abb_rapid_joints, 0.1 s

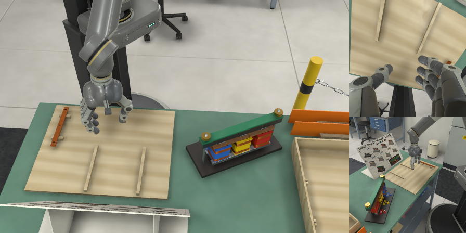R joints 9 25 -39 116 3 53 51, 396 -325 918, -5 -4 -100, -53 -84 6, 62, tips 0 -51 176, 30 34 178, 0 34 178, -30 33 178. Torso joints 721. Base. Camera 1080 -723 1795, -46 48 -75, 72 70 1
MoveAbsJ [8.7,25.3,-39.0,116.4,3.1,52.6,51.3], vmax, fine, tool0;
g_MoveTo 61.7;
Set_thumb [0.0,-51.0,175.9];
Set_index [30.3,34.5,178.0];
Set_middle [0.0,34.0,178.0];
Set_ring [-30.3,32.8,177.9];
Set_torso [720.7];
Set_base [0.0,0.0,0.0];

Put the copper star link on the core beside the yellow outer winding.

MoveAbsJ [12.0,25.6,-41.2,119.5,5.0,49.1,51.9], vmax, fine, tool0;
g_MoveTo 42.4;
Set_thumb [0.0,-38.9,175.9];
Set_index [30.3,26.1,178.0];
Set_middle [0.0,26.1,178.0];
Set_ring [-30.3,25.4,177.9];
Set_base [-0.1,0.0,0.0];
